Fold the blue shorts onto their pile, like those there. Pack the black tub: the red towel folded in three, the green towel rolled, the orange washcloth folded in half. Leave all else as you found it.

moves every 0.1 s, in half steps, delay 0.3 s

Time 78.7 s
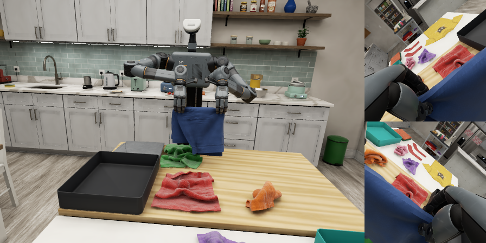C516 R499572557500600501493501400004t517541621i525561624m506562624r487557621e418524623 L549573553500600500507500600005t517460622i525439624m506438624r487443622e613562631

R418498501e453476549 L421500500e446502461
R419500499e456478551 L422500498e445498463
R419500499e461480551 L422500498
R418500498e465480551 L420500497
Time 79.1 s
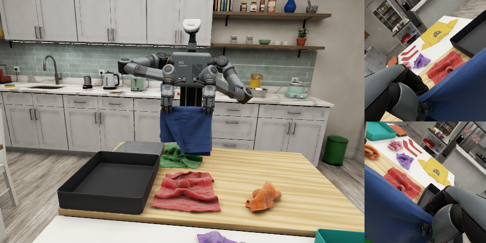C516 R484572558500600501492501400004t518541621i525561624m506562624r487557621e409521630 L534572553501600500508500600005t517460622i525439624m506438624r487443622e605562624

R417500495e468476551 L420500497
R417500495 L421500496
R417502495 L421502493
R418500494 L422500491
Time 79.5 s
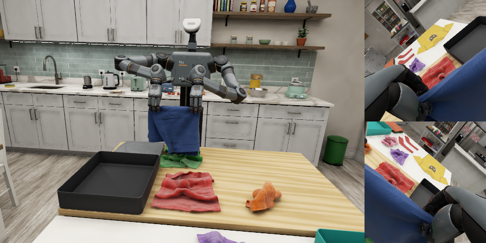C516 R465572557500600501493501400004t518541621i525561624m506562624r487557621e399516644 L514573553501600501508499600005t517460622i525439624m506438624r487443622e590560616

R420502495 L422502494
R420502495 L425502493
R421502493 L424502491
R422502491 L424504491e444470481
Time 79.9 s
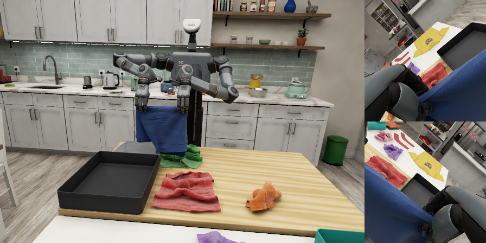C516 R448573556500600501493501400004t518541621i525561624m506562624r487557621e395512653 L497573552501600501508499600005t517460622i525439624m506438624r487443622e576558611

R423506490 L427506490e455456474
R425512486 L430514485497500501500e461448472
R426520484 L432520481e453456482
R433526484 L439524481499498502500e447470495
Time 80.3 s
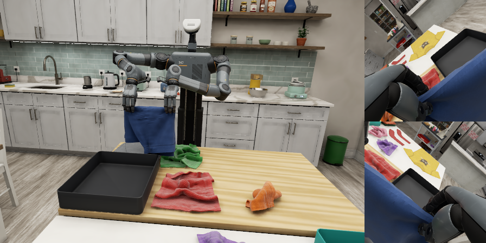C516 R431574555500600501493501400004t518541621i525561624m506562624r487557621e393508659 L480574550501600501508499600005t517460622i525439624m506438624r487443622e563552606

R442528484 L448526481
R455522485497502501500 L462522485
R469516489 L477516489
R484508495 L490508494
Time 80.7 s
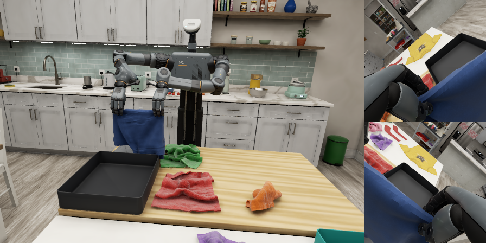C516 R418579551500600501493501400004t518541621i525561624m506562624r487557621e393509660 L467579547501600500507500600005t517460622i525439624m506438624r487443622e553544605

hold
L505500499
hold
hold
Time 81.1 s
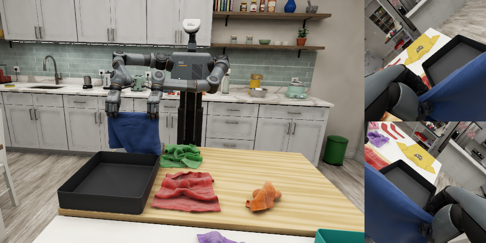C516 R414581550500600500492500400004t518541621i525561624m506562624r487557621e393510660 L463581546500600500507500600005t517460622i525439624m506438624r487443622e548543606

hold
hold
hold
hold
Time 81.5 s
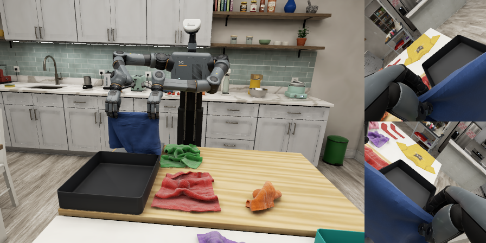C516 R414581550500600500492500400004t518541621i525561624m506562624r487557621e393510660 L463581545500600500507500600005t517460622i525439624m506438624r487443622e548543606

hold
hold
hold
hold
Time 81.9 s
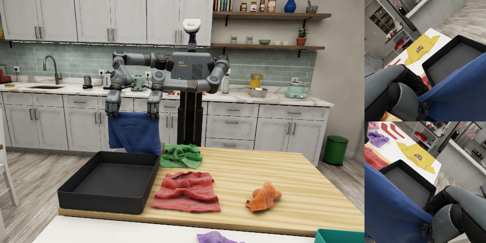C516 R414581550500600500492500400004t518541621i525561624m506562624r487557621e393510660 L463581545500600500507500600005t517460622i525439624m506438624r487443622e548543606

hold
hold
hold
hold
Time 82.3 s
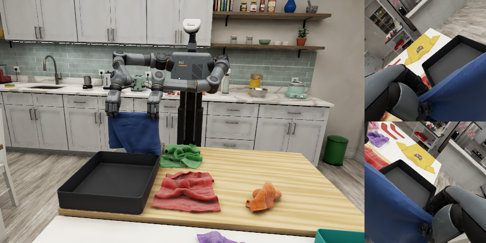C516 R414581550500600500492500400004t518541621i525561624m506562624r487557621e393510660 L463581545500600500507500600005t517460622i525439624m506438624r487443622e548543606

hold
hold
R498500492495500501500 L504500493493500500500
R497500485487500502500 L503500488487500502500
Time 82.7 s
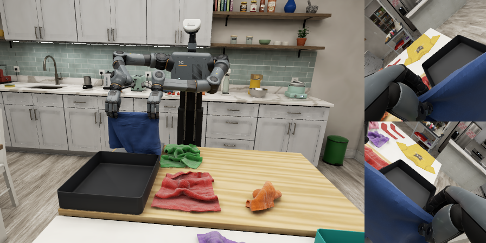C516 R414581550500600500492500400004t518541621i525561624m506562624r487557621e393510660 L463581545500600500507500600005t517460622i525439624m506438624r487443622e548543606

R498500483480500502500 L501502487481500501500
R499500486476500502500 L501502487478500501500
R499502490476500502500 L501502491476500502500i498519493
R501502494477500500500e496512514 L503502495477500503500
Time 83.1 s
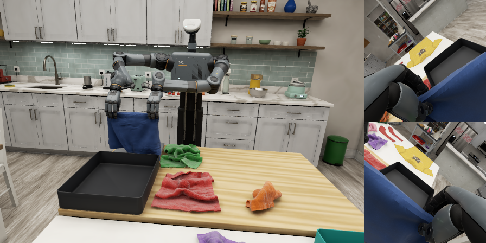C516 R413581547499600492492492401004t518541621i525562624m506562625r487557621e393512661 L462581543500600491508509599005t517460622i525439624m506438624r487443622e549544606

R502502497478502501500 L504502498478500501500r500502499
R503506499480500502500 L503506502481500501500
R502520508481500501500 L503520511483502502500t504473487
R502536517484500500500 L503534518483502502500
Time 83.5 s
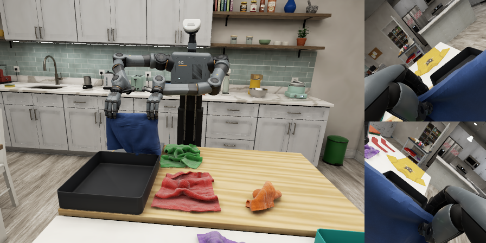C516 R413581545498597475492475403004t518542621i525562624m506562625r487557621e392515664 L462581541498597475507525597005t517460622i525439625m506438624r487443622e552546606

R502544524487500499500 L503542523486500501500i498520492
R503542527488500500500 L503542527490500501500m500511496
R503538530491500499500 L503538530493500500500e508518510
R504534533493500500500 L504534533495500501500e508514507
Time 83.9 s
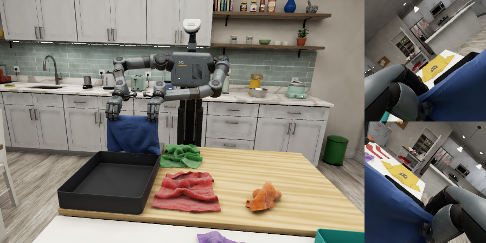C516 R414586547497594466493465406004t518542621i525562624m506562625r487557621e391520668 L462587544497594465508535593005t517459622i525439625m506438624r487444621e554550607

R503532534 L506530534496500500500r500502500
R504530537496500500500 L504530537496500500500
R504528537496500500500 L502530536
R503530539 L502528536497500501500
